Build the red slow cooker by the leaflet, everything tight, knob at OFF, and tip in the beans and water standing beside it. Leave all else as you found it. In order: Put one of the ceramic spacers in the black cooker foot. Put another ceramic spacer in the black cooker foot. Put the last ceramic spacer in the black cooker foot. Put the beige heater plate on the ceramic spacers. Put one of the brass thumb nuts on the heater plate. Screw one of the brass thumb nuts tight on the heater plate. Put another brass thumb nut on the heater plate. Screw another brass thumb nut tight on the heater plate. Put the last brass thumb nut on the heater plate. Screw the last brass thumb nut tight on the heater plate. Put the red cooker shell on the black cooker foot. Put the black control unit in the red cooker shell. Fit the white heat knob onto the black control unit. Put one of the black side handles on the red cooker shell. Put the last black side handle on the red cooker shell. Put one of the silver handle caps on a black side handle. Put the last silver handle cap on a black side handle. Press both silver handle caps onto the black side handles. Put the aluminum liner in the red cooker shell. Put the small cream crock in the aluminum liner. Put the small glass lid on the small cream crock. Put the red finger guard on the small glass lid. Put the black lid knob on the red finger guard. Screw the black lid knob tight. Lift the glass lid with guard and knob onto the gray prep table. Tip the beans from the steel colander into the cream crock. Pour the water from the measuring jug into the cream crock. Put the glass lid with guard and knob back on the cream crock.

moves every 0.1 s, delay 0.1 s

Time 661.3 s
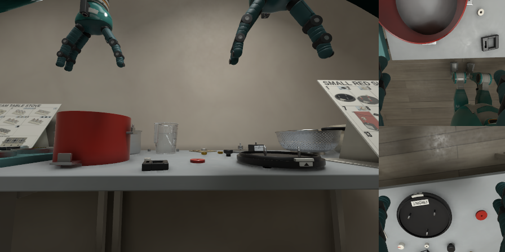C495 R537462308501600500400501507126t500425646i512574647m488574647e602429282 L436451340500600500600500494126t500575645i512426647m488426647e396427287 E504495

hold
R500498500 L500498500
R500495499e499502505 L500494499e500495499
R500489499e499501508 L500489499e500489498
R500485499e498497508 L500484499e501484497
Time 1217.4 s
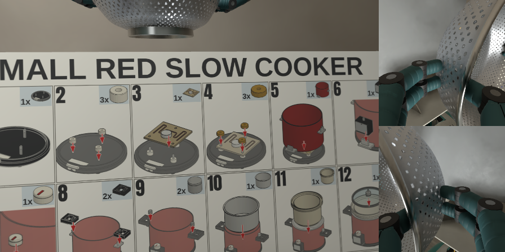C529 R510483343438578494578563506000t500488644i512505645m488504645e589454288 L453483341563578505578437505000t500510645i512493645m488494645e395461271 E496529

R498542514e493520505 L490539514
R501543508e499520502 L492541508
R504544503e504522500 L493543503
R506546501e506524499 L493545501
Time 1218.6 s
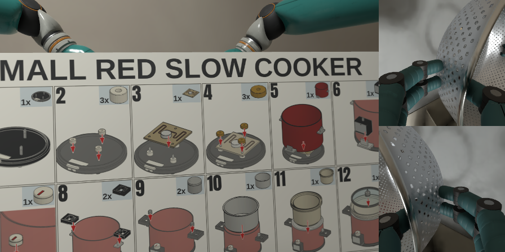C529 R508536349437578494577563507000t500487645i512503645m488503644e584480289 L450535346563577505577437506000t500511645i512494645m488494645e397485271 E496529

R512531500e499518497 L489529500
R512522501e501512497 L489520500
R512516501e502509498 L488513500
R512513501e503508498 L488510500
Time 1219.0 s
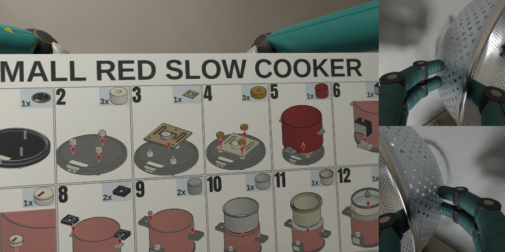C529 R509549349437578494577563507000t500486645i512502645m488502644e581487288 L450549346563577505577437505000t500512645i512495645m488495645e401492271 E496529

R512510501e503507498 L488508500
R512510501e503506498 L488508500
Re504504498 L488505500
hold
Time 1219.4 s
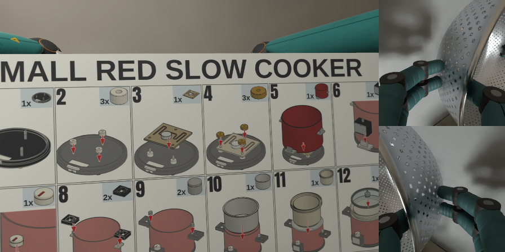C529 R509552349437578494577563507000t500486645i512502644m488502644e580489288 L450552346563577505577437505000t500512645i512495645m488495645e402493271 E496529

hold
R512506501t500515493i500491496m500492496 L489502500t500484493i500509496m500509496
Rt500501500i500500501m500500501 Lt500499500i500499500m500499500
Rt500499500i500502500m500502500 L489502500t500501500i500498500m500498500
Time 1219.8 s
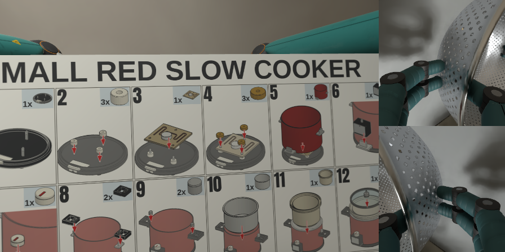C529 R509553349437578495577563507001t500482646i512500644m488500643e580489288 L449552347563577505577436505001t500514646i512496644m488496645e402493271 E496529

Rt500500499i500505500m500505500 Lt500501499i500496500m500496500
R507504500t500502498i500506500m500506500 Lt500499498i500495500m500495500
Rt500500498i500514501m500514501 Lt500502498i500490501m500490501
Rt500491499i500522502m500522503 Lt500510498i500481502m500481502
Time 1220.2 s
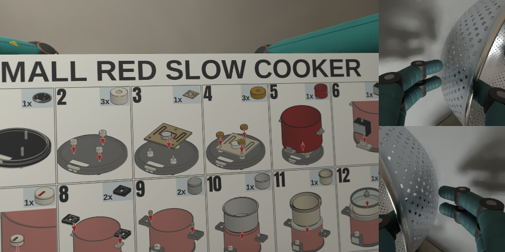C529 R510553349437578495577563506016t500474646i512507644m488507644e581489288 L448553346564577506577436506015t500522647i512490645m488490645e402493271 E496529

Rt500481498i500527502m500528503 Lt500519497i500474502m500475502
Rt500471497i500530501m500531502 Lt500528496i500471501m500471501
Rt500472497i500523501m500523501 Lt500526496i500478500m500478500
Rt500490500i500514500m500514500 Lt500510500i500486500m500486500
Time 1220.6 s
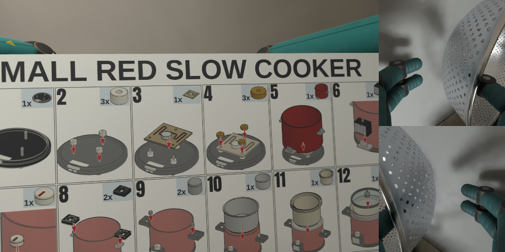C529 R511554349437578495577563506068t500451644i512536647m488536647e581490287 L447552347564577506576436506064t500545644i512464647m488464647e401493271 E496529

Rt500505502 Lt500499502
Rt500510502 Lt500494503
Rt500507501i500501500
Ri500501500
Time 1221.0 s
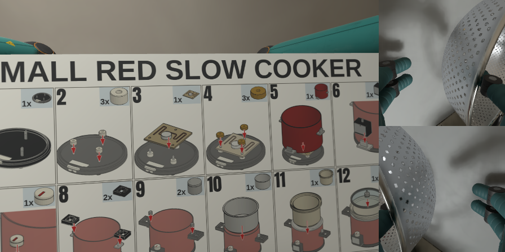C529 R511554349437577495577563506077t500451645i512545647m488545647e581490287 L447553346564577506576436506077t500548645i512454647m488455647e401493270 E496529

hold
R502495500 L498496500
R505487501 L495487499
R508479501 L492479499
R510476500 L489477499
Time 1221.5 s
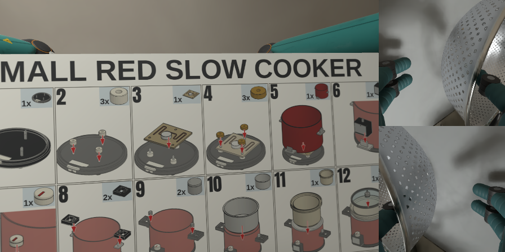C529 R512551349437577495577563506076t500452646i512546647m488545647e583488287 L446550346564577506576436506076t500547646i512454647m488454647e400492270 E496529

R515474501 L484475498
R520470502 L479471498
R523466502 L476466498
R523463502e516478498 L477463498
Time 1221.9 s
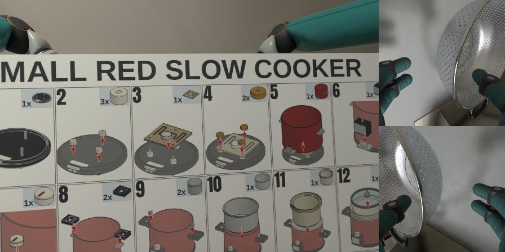C529 R520538350437577495577563506076t500452646i512546647m488545647e591481286 L438537346564577506576436506076t500547646i512454647m488454647e393485268 E496529

R517461502e512476499 L482461498
R508458501 L491459499
R501456500 L498456499
R498456500 L502456499
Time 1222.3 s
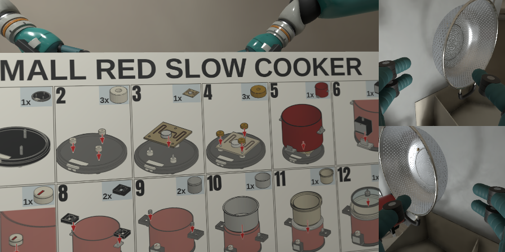C529 R526520350437578495577563506076t500452646i512546647m488545647e595471285 L432520345564577506576436506076t500547646i512454647m488454647e390476267 E496529

R498462500 L502462500
R498472500 L501473500
R499483500 L500484500
L500492500
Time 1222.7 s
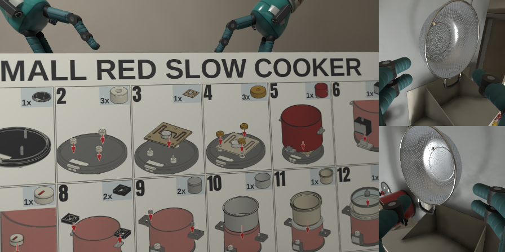C529 R525507350437578495577563506076t500452646i512546647m488545647e595466286 L433506345564577506576436506076t500547646i512454647m488454647e390471268 E496529

hold
hold
R499490500 L500492500
R501480499t500503500i500496500m500496500 L499482498500500501500t500497500i500504500m500504500
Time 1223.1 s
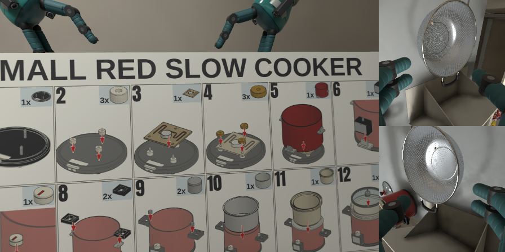C529 R525505350437578495577563506076t500452646i512546647m488545647e595465286 L433504345564576506576436507076t500547646i512454647m488454647e390470268 E496529

R511474493501500496500t500511500i500488500m500488500 L494475491500500505500t500489500i500512500m500512500
R523476486501499492500t500511500e515477490 L488476481499500510500
R536482478501499487500t500511500i500488500m500488500 L479483469499500515500t500489500i500512500m500512500
R545490473501499484500t500510500i500495500m500495500 L472491460498500519500t500499500i500501500m500501500e473477471
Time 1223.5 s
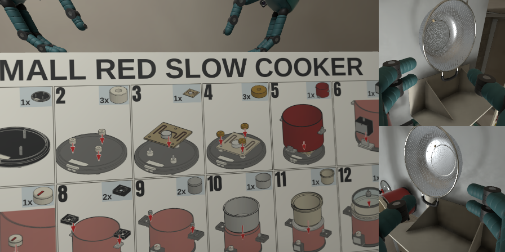C529 R532495346444582495582557508056t500462646i512536647m488535647e601455281 L429494339556583506582444507056t500538646i512464647m488464647e385462263 E496529

R549495471502498483500t500505500i500495500m500494500 L469496456497500521500t500491498i500507499m500507499
R549494470502498483500i500499500m500499500 L469495456498501522500t500496500i500504500m500504500
R549495470501498483500t500507498i500493498m500492498 L469496456498501522500t500495500i500505500m500505500
R549495471501498482500t500502500i500497500m500498500 L469496457498500521500t500491499i500507499m500507499
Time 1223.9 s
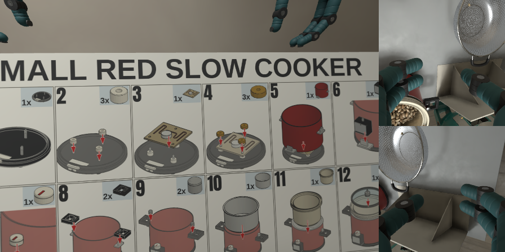C529 R551493335463593497592537510045t500469646i512531647m488530647e611450273 L417492323532595504595468508044t500531645i512470646m488470647e376455252 E496529

R549495471501498482500t500508498i500494499m500493499 L472496462498500519500t500480494i500516496m500516496
R549495470501499483500t500499501i500500501m500501501e520486471 L476497468498500516500t500501500i500499500m500499500
R544496473500499484500m500502500 L483498476498500512500i500495501m500495501
R538496478500499486500 L489499484498500508500t500511503
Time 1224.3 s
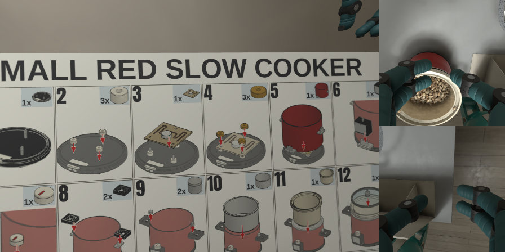C529 R573491323488599499598512513034t500474644i512526646m488525646e621445261 L404491307504600502600496508021t500518643i512480645m488480645e370450241 E496529

R528498484500499490500i500501500 L494500492499500504500t500504501
R519498489500499493500t500499500
R509499495
hold
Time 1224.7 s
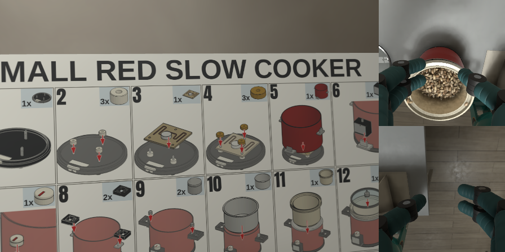C529 R586490315504600500599496514039t500471646i512528647m488528646e625443253 L401491302496600501600504509039t500529645i512472646m488472646e369449238 E496529

R500500500
R500500500
hold
B499501498
B497504494
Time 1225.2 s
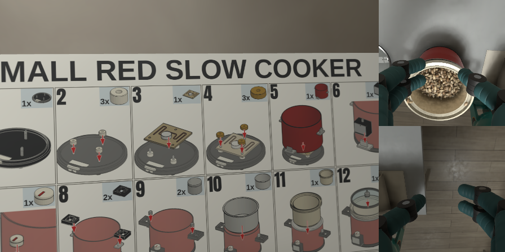C529 R587490315505600500599495514040t500471646i512528647m488528646e625443253 L401490302497600500600503509039t500529645i512472646m488472646e369449238 E496529

B495508490
B493512486
B491515481
B489518477
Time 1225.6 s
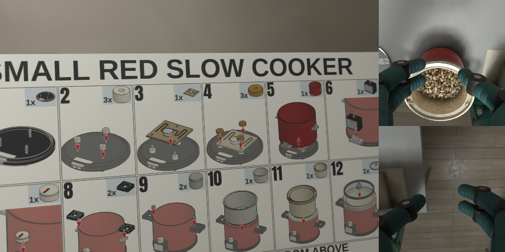C529 R587490315505600500599496514040t500471646i512528647m488528646e625443253 L401490302496600500600503509039t500529645i512472646m488472646e369449238 E496529

B487521473
B486523470
B484526467
B483529464
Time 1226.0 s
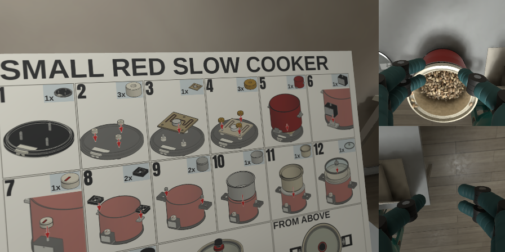C529 R587490315504600500599496514040t500471646i512528647m488528646e625443253 L401490302496600500600503509039t500529645i512472646m488472646e369449238 E496529

B482531461
B480533458
B479535455
B478537453
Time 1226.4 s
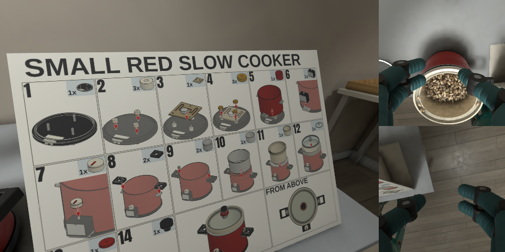C529 R587490315504600500599496514040t500471646i512528647m488528646e625443253 L401490302497600500600503509039t500529645i512472646m488472646e369449238 E496529

B478539451
L499501500 B478540451
B477541449
B476541449
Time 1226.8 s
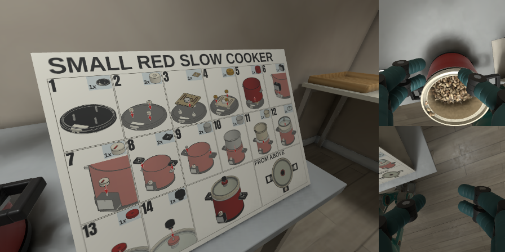C529 R587490315504600500599496514040t500471646i512528647m488528646e624443249 L401491302496600500600503509039t500529645i512472646m488472646e368449239 E496529

B476540449
B476540449
B476541448
B477541449
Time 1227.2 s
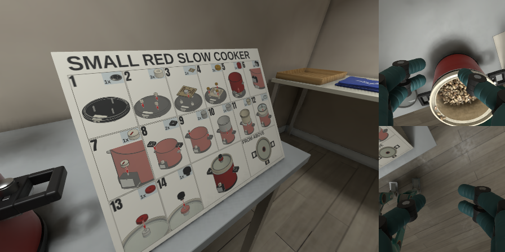C529 R587490315504600500599496514040t500471646i512528647m488528646e625443253 L401491302496600500600503509039t500529645i512472646m488472646e369449238 E496529

B478539451
B478538452
B479536454
B480535456
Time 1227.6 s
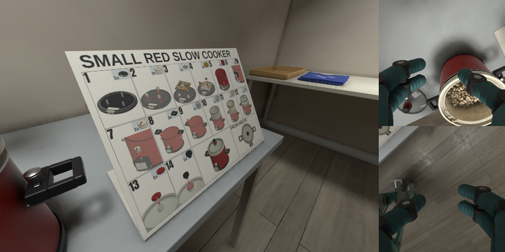C529 R587490315505600500599496514040t500471646i512528647m488528646e624443250 L401491302497600500600503509039t500529645i512472646m488472646e368449239 E496529

B480533458
B481531461
B483528464
B485526467
